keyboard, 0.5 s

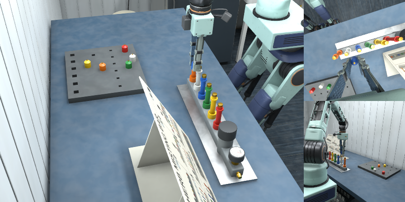R 139 665 1038, -1 100 0, 18 0 -98, 24. Base. Camera 834, 0 62 78, 100 1 0

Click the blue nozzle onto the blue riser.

> d26 f5 s19 q1 x24
